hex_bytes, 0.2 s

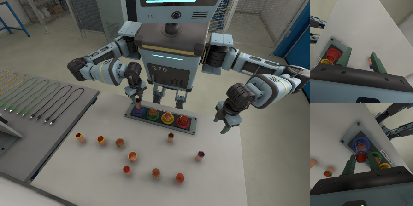R -103 606 549, 1 100 1, 74 -1 68, 36. L 311 574 355, -1 100 -1, 20 0 -98, 58. Base. Camera 727, 0 75 66, 100 0 0

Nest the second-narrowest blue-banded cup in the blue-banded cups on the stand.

80680E82D800800800C5A800800800800800800793800800800
